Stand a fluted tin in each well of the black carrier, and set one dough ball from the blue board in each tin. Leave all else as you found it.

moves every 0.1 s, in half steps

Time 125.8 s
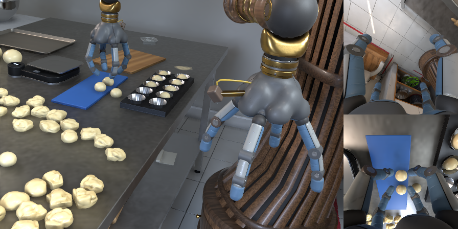C526 R454624585500600500545500411058t500462679i539500679m500539679r461500679e520537666 L551599403500600500414500550195t500610679i610500679m500390679r390500679e552533507

R504536500t500513500i488500500m500488500r513500500
R502536500t500502499i498500499m500498499r503500499
R502528502t500503499i496500499m500496499r504500499
R502514502t500503500i497500500m500497500r503500500
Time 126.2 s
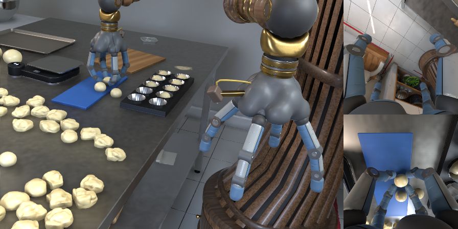C526 R455632585500600500545500411043t500469678i532500678m500532678r469500679e521538663 L551599403500600500414500550195t500610679i610500679m500390679r390500679e552533507

Rr504500500
R502498502i496500500m500496500r503500500
Rt500502499i497500499m500497499r504500499
Rt500502499i497500499m500497499r504500499
Rt500502499
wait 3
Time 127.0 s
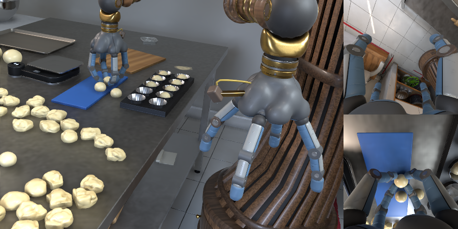C526 R455632585500600500545500411035t500474678i528500678m500528678r474500679e521539663 L551599403500600500414500550195t500610679i610500679m500390679r390500679e552533507

R502494502
R504474502
R508454498
R532448484
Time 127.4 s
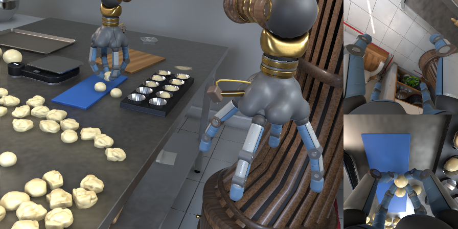C526 R456625584499600500545500411035t500474678i528500678m500528678r474500679e521538665 L551599403500600500414500550195t500610679i610500679m500390679r390500679e552533507

R558452471e502502504
R579468459e508510496
R591486451
R595498447
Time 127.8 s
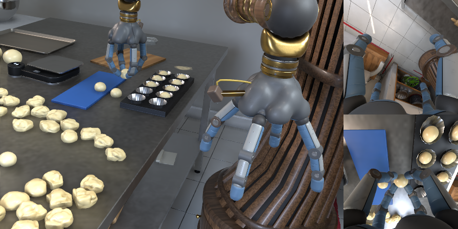C526 R474619574499600500545500411035t500474678i527500678m500528678r474500679e524542666 L551599403500600500414500550195t500610679i610500679m500390679r390500679e552533507

R591502449
R579510459
R558518471
R530528484
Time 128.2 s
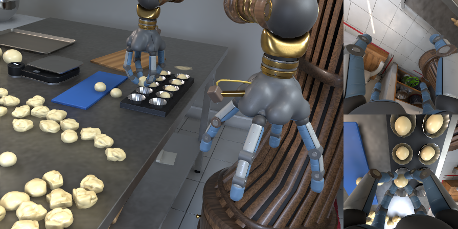C526 R489623566499600500545500411034t500474678i527500678m500528678r474500679e530547662 L551599403500600500414500550195t500610679i610500679m500390679r390500679e552533507

R510534496
R502522502
R502506504
hold
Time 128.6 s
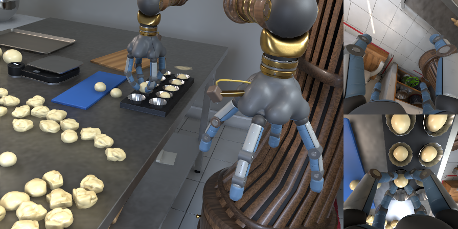C526 R489627565500600500545500411034t500474678i527500678m500528678r474500679e531548661 L551599403500600500414500550195t500610679i610500679m500390679r390500679e552533507

hold
hold
R500496502t500499500i501500500m500501500r499500500
R500494502t500495500i505500500m500504500r494500500
R500490502t500492500i507500500m500507500r491500500
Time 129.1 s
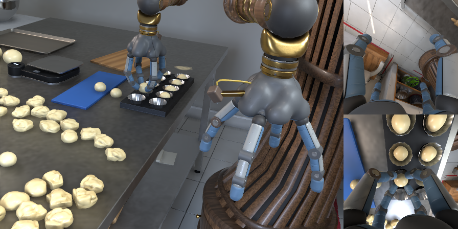C526 R489626565500600500545500411039t500471678i530500678m500530678r471500678e531548661 L551599403500600500414500550195t500610679i610500679m500390679r390500679e552533507

R498478502
R490468502e478482498
R464478503
R438496503
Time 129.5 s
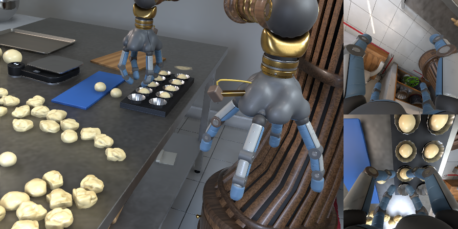C526 R483622565500600500546500411049t500466678i534500678m500535678r465500679e528545661 L551599403500600500414500550195t500610679i610500679m500390679r390500679e552533507

R420510503
R416518501
R430516501
R454510501
